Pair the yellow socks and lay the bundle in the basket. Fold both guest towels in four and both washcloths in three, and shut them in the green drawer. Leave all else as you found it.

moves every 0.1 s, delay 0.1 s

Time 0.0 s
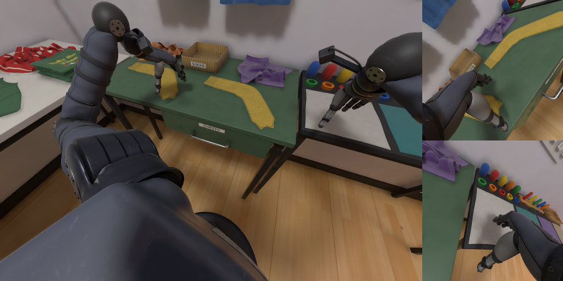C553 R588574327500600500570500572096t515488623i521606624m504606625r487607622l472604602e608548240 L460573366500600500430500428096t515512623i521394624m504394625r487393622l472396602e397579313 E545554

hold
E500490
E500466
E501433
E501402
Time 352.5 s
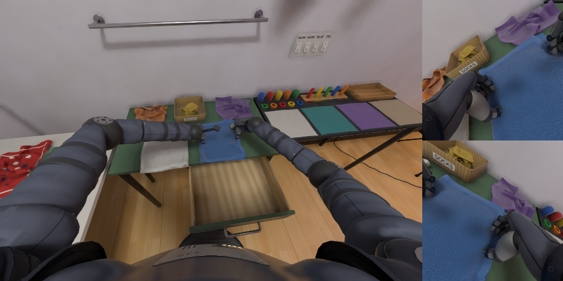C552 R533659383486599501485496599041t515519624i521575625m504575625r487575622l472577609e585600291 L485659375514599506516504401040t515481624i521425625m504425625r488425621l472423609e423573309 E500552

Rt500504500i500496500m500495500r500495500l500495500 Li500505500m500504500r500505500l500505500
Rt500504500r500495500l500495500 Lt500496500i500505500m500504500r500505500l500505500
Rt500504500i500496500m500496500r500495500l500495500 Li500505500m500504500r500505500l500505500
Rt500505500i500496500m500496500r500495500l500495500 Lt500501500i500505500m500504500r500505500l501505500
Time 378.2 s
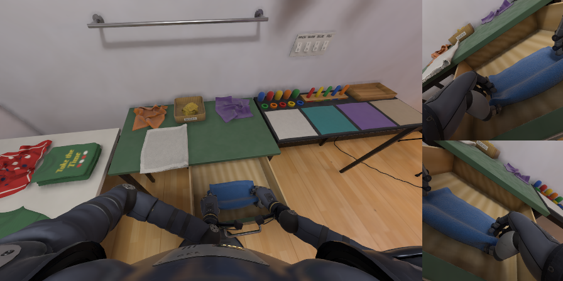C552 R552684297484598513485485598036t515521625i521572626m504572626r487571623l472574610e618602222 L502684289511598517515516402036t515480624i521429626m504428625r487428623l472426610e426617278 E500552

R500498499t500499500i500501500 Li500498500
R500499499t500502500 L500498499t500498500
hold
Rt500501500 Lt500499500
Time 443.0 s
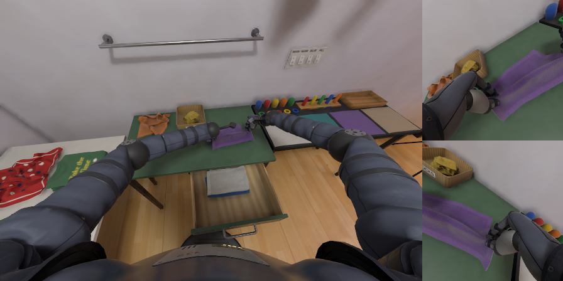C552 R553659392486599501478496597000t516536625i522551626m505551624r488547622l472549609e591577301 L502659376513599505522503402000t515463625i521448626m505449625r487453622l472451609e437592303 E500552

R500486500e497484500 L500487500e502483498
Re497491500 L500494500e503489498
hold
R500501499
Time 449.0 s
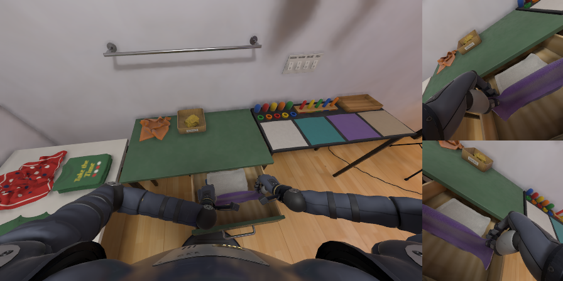C552 R554670305486599501485496599000t516536625i522551626m505551624r488547622l472549609e628579256 L499676296513599506516503401000t515463625i521448626m505449625r487453622l472451609e418615278 E500552

hold
hold
hold
hold
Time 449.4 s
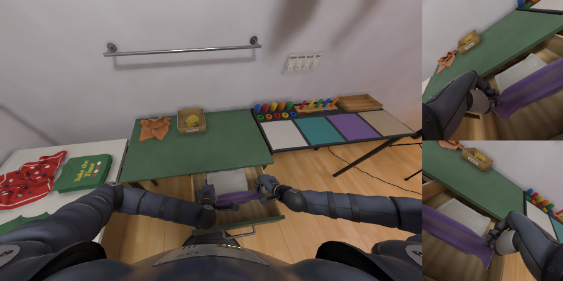C552 R554670305486599501485496599000t516536625i522551626m505551624r488547622l472549609e628579256 L499676296513599506516503401000t515463625i521448626m505449625r487453622l472451609e418615278 E500552

hold
hold
hold
hold
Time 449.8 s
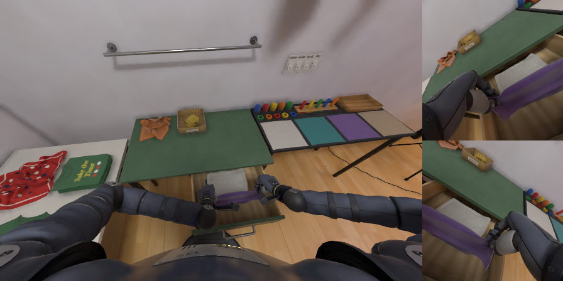C552 R554670305486599501485496599000t516536625i522551626m505551624r488547622l472549609e628579256 L499676296513599506516503401000t515463625i521448626m505449625r487453622l472451609e418615278 E500552

hold
hold
hold
hold
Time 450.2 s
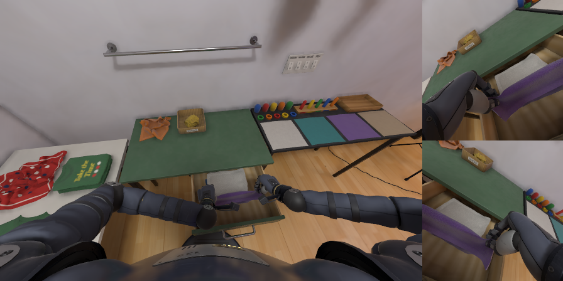C552 R554670305486599501485496599000t516536625i522551626m505551624r488547622l472549609e628579256 L499676296513599506516503401000t515463625i521448626m505449625r487453622l472451609e418615278 E500552

hold
hold
hold
hold
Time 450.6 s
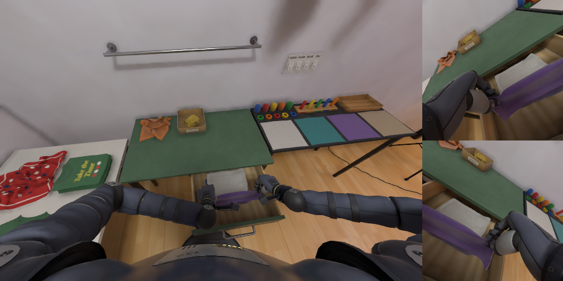C552 R554670305486599501485496599000t516536625i522551626m505551624r488547622l472549609e628579256 L499676296513599506516503401000t515463625i521448626m505449625r487453622l472451609e418615278 E500552

hold
hold
hold
hold
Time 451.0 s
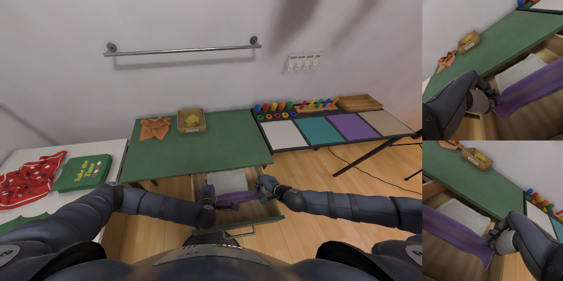C552 R554670305486599501485496599000t516536625i522551626m505551624r488547622l472549609e628579256 L499676296513599506516503401000t515463625i521448626m505449625r487453622l472451609e418615278 E500552

hold
hold
hold
hold
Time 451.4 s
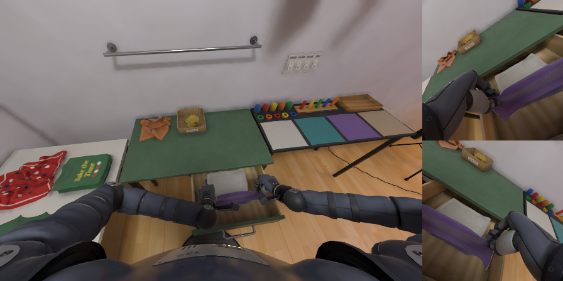C552 R554670305486599501485496599000t516536625i522551626m505551624r488547622l472549609e628579256 L499676296513599506516503401000t515463625i521448626m505449625r487453622l472451609e418615278 E500552

hold
hold
hold
R499501502 L500501503
R499502506501500500500 L499502506501500500500
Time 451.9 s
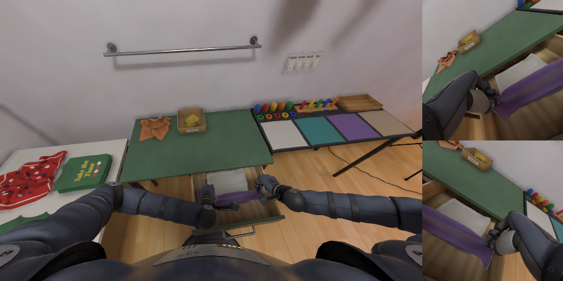C552 R554670305486599501485496599000t516536625i522551626m505551624r488547622l472549609e628579256 L499676296513599506516503401000t515463625i521448626m505449625r487453622l472451609e418615278 E500552

R499504510502500500500 L498504510502500500500
R498507510502500500500 L498507511502500500500
R499510504 L499510505502500500500
R500512497501500501500 L500512497e504503498
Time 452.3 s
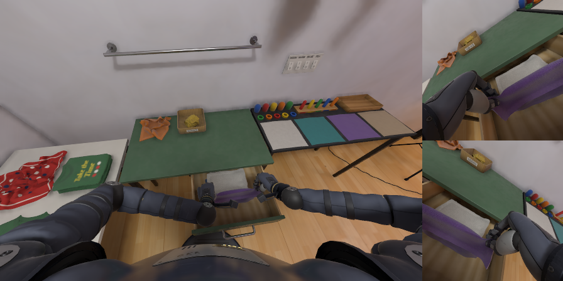C552 R553672309486599504485494599000t516536625i522551626m505551624r488547622l472549609e626581257 L499678300513599508516506401000t515463625i521448626m505449625r487453622l472451609e418614278 E500552

R501513491 L502513490e505504497
R503514487 L502513487
R503512486499500499500 L502513485499500500500
R502511485 L502512485
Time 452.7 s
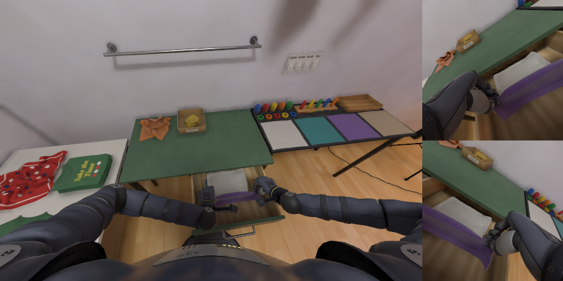C552 R554679305485599504485494599000t516536625i522551626m505551624r488547622l472549609e625585255 L499684296513599509516506401000t515463625i521448626m505449625r487453622l472451609e420617276 E500552

R502511485499500500500 L502511486499500500500
R502511485498501500500 L502511486498500500500
R502512486498500500500e499503499 L502512486
R502513486498500500500 L501513488498500500500
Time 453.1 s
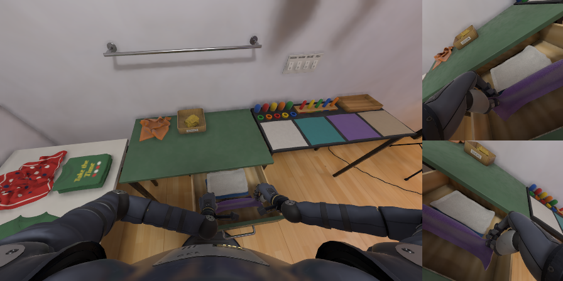C552 R555683299485599502485496599000t516536625i522551626m505551624r488547622l472549609e625587253 L500689291513599507516504401000t515463625i521448626m505449625r487453622l472451609e421619273 E500552

R502513487498500499500 L501513489e504503496
R501513487498500499500 L502513489498500499500
R502512489 L502512491
R502510491499500500500 L501510493498500500500
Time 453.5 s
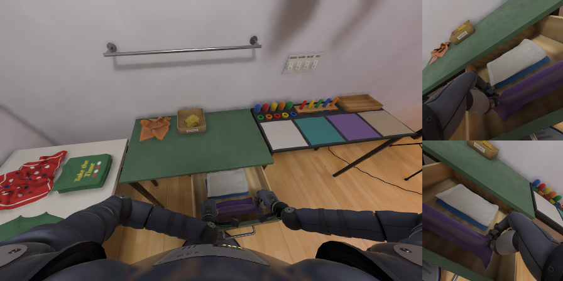C552 R556689293486599499485499599000t516536625i522551626m505551624r488547622l472549609e624589252 L501695285514599504516502401000t515463625i521448626m505449625r487453622l472451609e423621270 E500552

R501507493 L500507495
R500505496499500500500 L500504497
L500502499
hold
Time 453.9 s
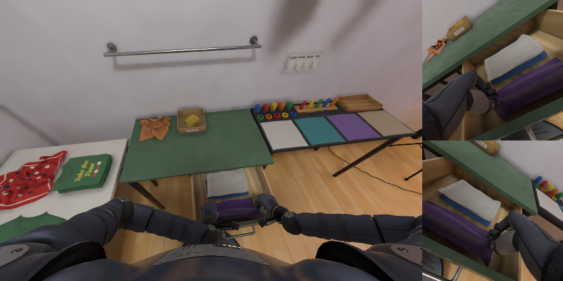C552 R556693290486599498485500599000t516536625i522551626m505551624r488547622l472549609e624590251 L501698283514599502516500401000t515463625i521448626m505449625r487453622l472451609e424623268 E500552

hold
hold
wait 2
R500501499 L499502500
R501504498499500500500 L499504500499500500500
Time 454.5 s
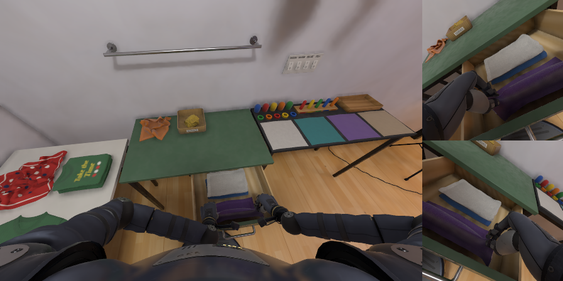C552 R556693290486599498485500599000t516536625i522551626m505551624r488547622l472549609e624590251 L502698283514599502516500401000t515463625i521448626m505449625r487453622l472451609e424623268 E500552

R500507498498500500500 L500507499498500500500
R500510497498500499500 L500510499497500499500
R501512498497500499500 L500512500497501499500
R500512499497500500500 L500512500497500500500
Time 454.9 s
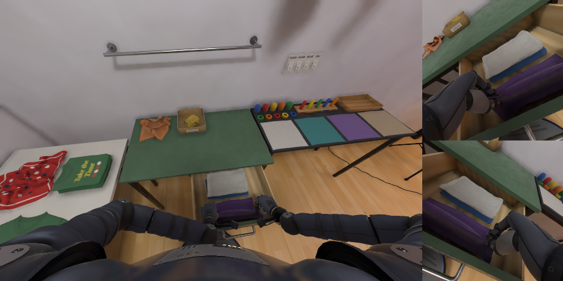C552 R556697288487599495485503599000t516536625i522551626m505551624r488547622l472549609e623592251 L501702283514599499516497401000t515463625i521448626m505449625r487453622l472451609e424623268 E500552

R499512502497500500500 L500510501497500500500e503499503
R499512505497500499500 L500508502497500499500
R500511508497500499500 L499507504497500499500
R499511510497500499500 L499507505497500500500
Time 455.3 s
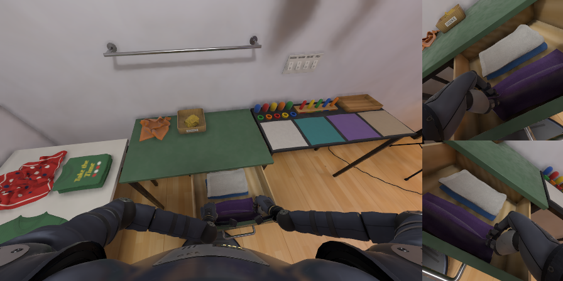C552 R556702290487599490485508599000t516536625i522551626m505551624r488547622l472549609e620595254 L501706283515599495516492402000t515463625i521448626m505449625r487453622l472451609e425623268 E500552

R498511511497500499500e492505514 L499507506498500500500
R497510512e492504514 L500506506498500499500
R498509512498500500500 L499505506497500499500
R499510511497500500500 L498505506497500500500
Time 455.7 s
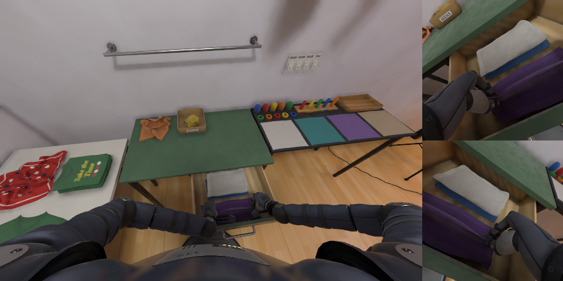C552 R555707295488598487485511598000t516536625i522551626m505551624r488547622l472549609e617597259 L501709285516598491516488402000t515463625i521448626m505449625r487453622l472451609e426623269 E500552

R499509511497500500500 L499506506497500500500t505461480
R498508511498500499500 L499506506
R498508510498500499500 L499505505498500499500
R498506509498500500500 L499504504
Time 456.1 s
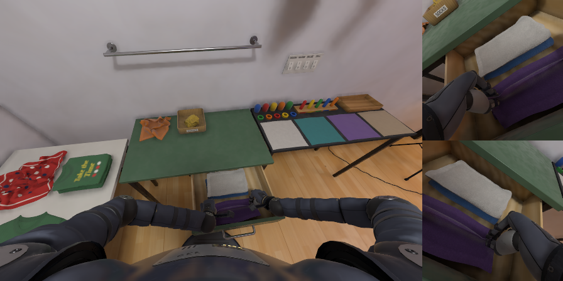C552 R554711299488598483485516598000t516536625i522551626m505551624r488547622l472549609e613599263 L501712288516598487516485402000t515463625i521448626m505449625r487453622l472451609e426622270 E500552

R499504507 L499503504499501500500
R500502504 L500501502
R500501501 L500500501499500500500
hold
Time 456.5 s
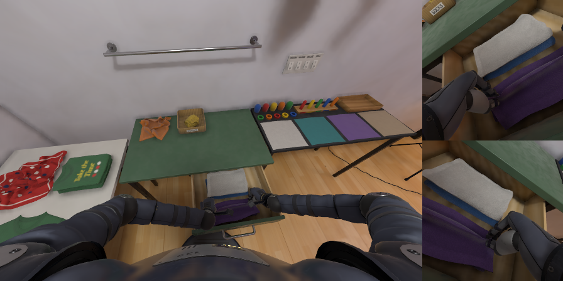C552 R554713302488598481485517597000t516536625i522551626m505551624r488547622l472549609e611600266 L500713289517598486515483403000t515463625i521448626m505449625r487453622l472451609e426622270 E500552

R500500500
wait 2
R499499503499500499500 L500500502499500500500
R499499505498500499500 L499499505498500500500
R499500506497500500500 L499499507498500500500
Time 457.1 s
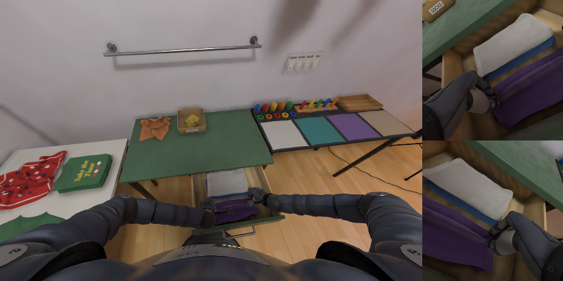C552 R554712302489598481486517597000t515536625i522551626m505551624r488547622l472549609e610600267 L500713290517597485515482403000t515463625i521448626m505449625r487453622l472451609e426622271 E500552

R499500506497500500500 L499500506498500500500
hold
R500499501
L500499499
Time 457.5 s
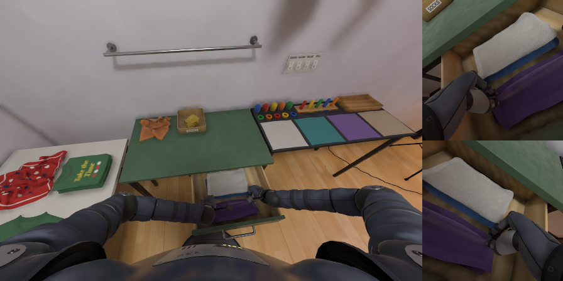C552 R554712304489597477486521597000t515536625i522551626m505551624r488547622l472549609e609599270 L500713292517597482515480403000t515463625i521448626m505449625r487453622l472451609e426621272 E500552

hold
hold
R500499500t503532485i497482491m499495497r499502500l500503501 L499499501t504465483i498518492m500507496r500497500l500498501
R500498500t501512495i499498498m499507500r499511501l498511502 L499498501t501485494i500500499m499494499r500492500l498489502
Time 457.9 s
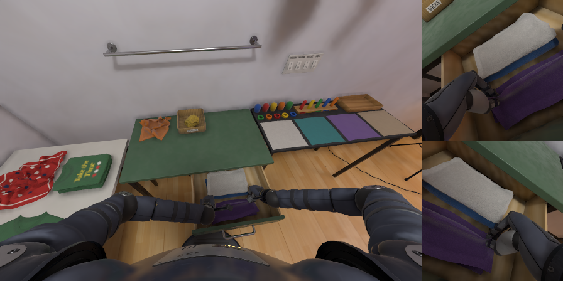C552 R554712304489597477486521597000t515536625i522551626m505551624r488547622l472549609e609598270 L500712292517597482515480403000t515463625i521448626m505449625r487453622l472451609e425621272 E500552

R500497501t500489500i499517500m499515501r499522502l499523501 L500497501t500509499i500482501m499486500r498476501l499477501
R500497501t499480500i500522500m500519501r500521500l501525499 L500497502t500519499i500482499m499481500r499473501l500476499e500497505
R500497501t500478500i499522499m500515500r501513499l502517498 L500496502t500524500i499479498m500485500r501482500l502486499
R500497502t500488500i499512499m500511500r501508498 L500496502t500514500i500489498m500488500r502492499l502492499
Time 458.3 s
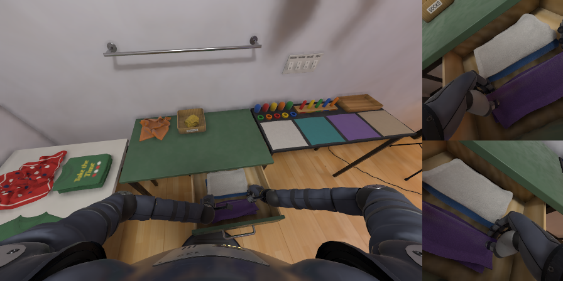C552 R554711305489597478485521597020t515529624i521564626m504564625r487566623l471570611e610598271 L500711292517597482515480403019t515469624i521435627m504436625r486432623l471431611e425620273 E500552

R500497502t500497500i499504500r501506499l501503500 L500497501t500504500i500495500r501498499l501496499
R499497501 L500497501
Rt500501500
hold
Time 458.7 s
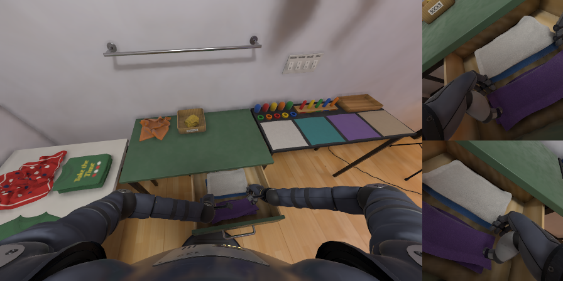C552 R554710305489597477486521597043t515518624i521576626m504575625r488575621l473578610e610597271 L500710293517597482515480403043t515482624i521424625m504424625r487424622l472423609e425619274 E500552

hold
hold
R500494500501500500500 L499494500
R500487500502500500500 L499487501501500500500
R500479501503500500500 L499479503503500500500
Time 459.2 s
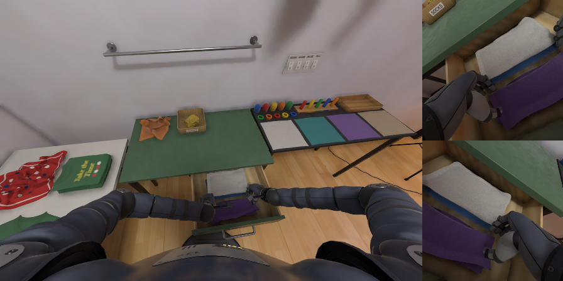C552 R554708305489597478486520597042t515518624i521576626m504575625r488576621l473578610e611596270 L500708293517597482515480403043t515482624i521424626m504424625r487424622l472422609e424619274 E500552

R500474501503500501500e513485497 L499473504504500500500e491493507
R500472502505500501500e513484496 L497471505505500501500e491492508
R500472504506500501500 L493472506506500501500e489492506
R500472504506500501500 L489472506506500501500e485491505
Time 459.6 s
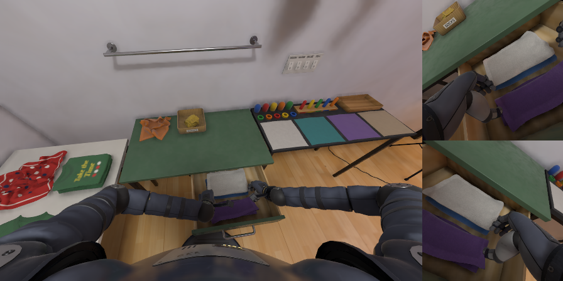C552 R554697306488598485485513598042t515518624i521576626m504575625r488576621l473578610e616591269 L499696295516598489516487402043t515482624i521424626m504424625r487424622l472422609e420616277 E500552

R501473506506500501500 L485473506506500501500e483490504
R501474507506500501500 L482475507506500501500
R501476507506500501500 L480477508506500501500
R501482506504500501500 L483482507505500501500
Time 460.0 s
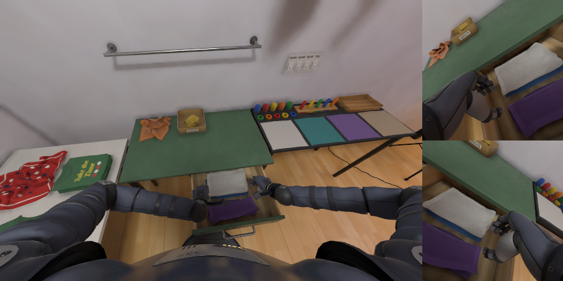C552 R554685310487599494485504599042t515518624i521576626m504575625r488576621l473578610e621585265 L491685299514599499516496401043t515482624i521424626m504424625r487424622l472422609e413612278 E500552

R500489504503500501500 L488489505
R500495502 L494495503501500500500
hold
hold
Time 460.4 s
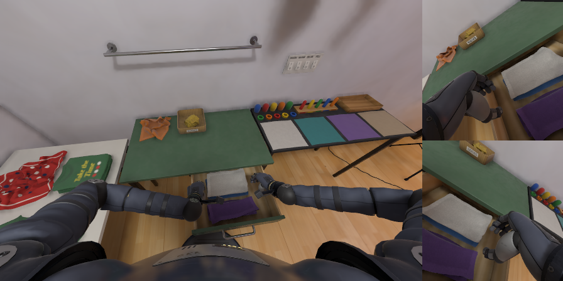C552 R554681311486599498485500599042t515518624i521576626m504575625r488576621l473578610e623583263 L487680301514599502516500401043t515482624i521424626m504424625r487424622l472422609e407609278 E500552

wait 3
Lt515492501i500490500m500496502r500499500
Lt540474493i502468496m500479503r499488501l499496500
Lt551453478i504445481m500453498r498466498l495485497
R500499500 Lt536438461i505449475m500440484r496447487l491471490
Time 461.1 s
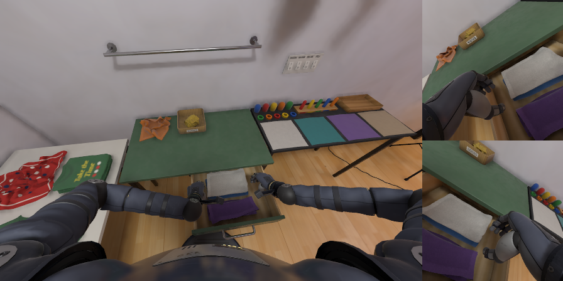C552 R554681311486599498485500599042t515518624i521576626m504575625r488576621l473578610e623583263 L487680301514599502516500401046t544467623i522403624m504410628r487417622l472420609e407609278 E500552

Lt502437455i504467478m500453480r496448477l490464481
Lt484457469r497467479l493472481
Lt486480485i501494494m500489491r499486488
Lt492495498i500497497m500492493r500495495l499494494
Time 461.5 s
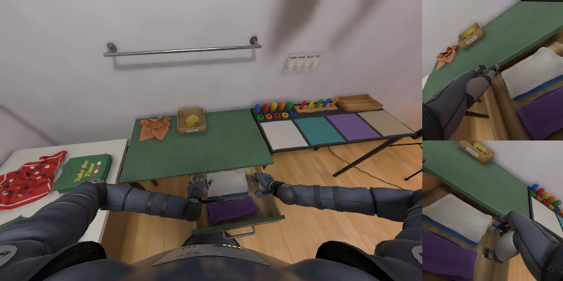C552 R554680311486599498485500599042t515518624i521576626m504575625r488576621l473578610e623583263 L487680301514599502516500401029t564401577i527360600m504355610r483360603l461383592e407609278 E500552

L500499500m500494494l499498497
R500499501 L499498501m500496496
R499498501 L496497502l500499498
R498495502 L493494504501500500500l500498497
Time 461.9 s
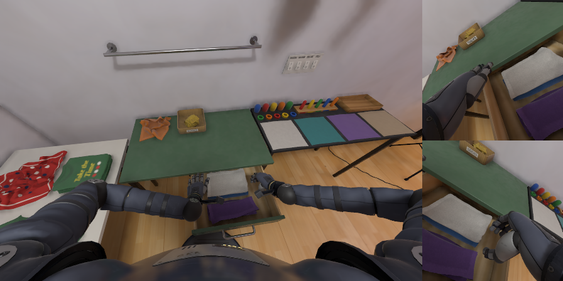C552 R554680311486599498485500599042t515518624i521576626m504575625r488576621l473578610e623583263 L487680301514599502516500401029t555396575i527357597m504347603r483356598l460379587e407609278 E500552

R498492503 L490490506l500498497e491491504
R498490504 L486486508501500500500
R497488505501500500500 L483483511501500501500
R495485506 L480480514502500501500
